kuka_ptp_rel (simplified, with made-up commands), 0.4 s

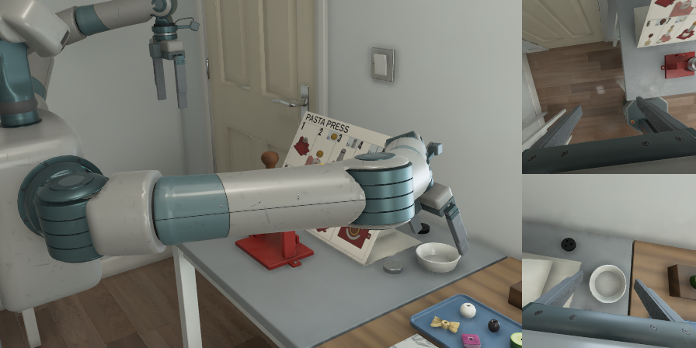R joints 94 36 -102 78 -106 61 -132, 832 -267 70, 47 0 -88, 0 -100 0, 120. L joints 143 60 -123 101 117 -100 36, 517 425 321, 0 0 -100, 0 -100 0, 128. Torso joints 613. Base. Camera -90 -999 651, 50 80 -35, 84 -54 -4

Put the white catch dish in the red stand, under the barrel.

R: PTP_REL {A1 -2.36, A2 -0.26, A3 -0.49, A4 -0.39, A5 -1.94, A6 -2.03, A7 1.07}
L: PTP_REL {A1 0.02, A2 0.04, A3 0.00, A4 0.05, A5 -0.01, A6 0.00, A7 0.01}
